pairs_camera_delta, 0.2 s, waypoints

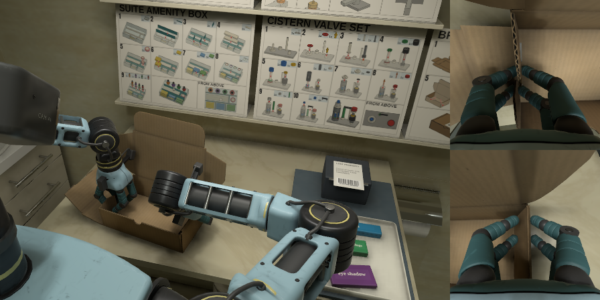R -66 149 940, 20 31 93, 92 27 -29, 16, tips 19 -16 129, 19 15 129, -19 16 129, -19 -19 129. L -272 146 990, 3 81 58, 92 20 -34, 0, tips 19 0 129, 19 -14 129, -19 -21 128, -19 -6 127. Base. Camera 690, 2 -84 -55

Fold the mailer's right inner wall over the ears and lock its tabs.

R: position x=+2 y=+7 z=+3 rotation rx=+0.8 ry=+1.7 rz=-2.8 grip=-11 thumb thumb_x=+0 thumb_y=+4 thumb_z=-1 index index_x=+0 index_y=-7 index_z=-2 middle middle_x=+0 middle_y=-8 middle_z=-2 ring ring_x=+0 ring_y=+10 ring_z=-3 | L: position x=+0 y=+0 z=-1 rotation rx=-0.2 ry=+0.1 rz=-0.1 thumb thumb_x=+0 thumb_y=-8 thumb_z=-4 index index_x=+0 index_y=+12 index_z=-5 middle middle_x=+0 middle_y=+9 middle_z=-2 ring ring_x=+0 ring_y=-8 ring_z=-5 | base forward=+0 left=+0 turn_left=+0.0
